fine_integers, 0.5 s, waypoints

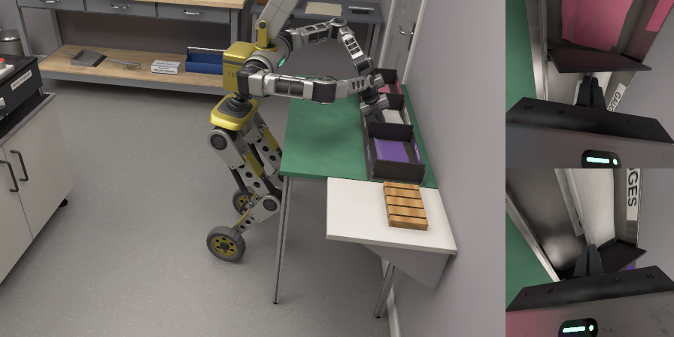R 567 28 52, 51 11 -85, 84 18 52, 2. L 524 224 53, 51 11 -85, 83 18 52, 3. Base. Camera 590 -1752 1002, -26 77 -58, 94 34 4
56745,2833,5168,17190,21274,5934,228,52415,22444,5312,17195,21316,6024,273,0,0,0

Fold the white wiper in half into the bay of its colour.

54239,2303,3170,17495,21659,5399,0,49841,21929,3237,17501,21707,5468,557,-10,3,4
